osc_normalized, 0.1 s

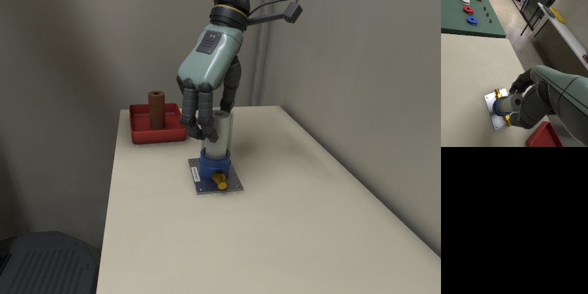R 590 -192 117, 16 12 -98, -73 -65 -20, 47, tips 5 23 147, 33 86 150, 10 91 150, -13 52 67. Camera 501 -678 346, 17 85 -49, 99 -16 7

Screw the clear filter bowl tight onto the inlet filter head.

[0.002, 0.002, -0.001, 0.003, 0.001, -0.009, 0.46, 0.011, 0.001, -0.001, 0.000, 0.000, 0.000, 0.000, 0.000, 0.000, 0.000, 0.000, 0.000]
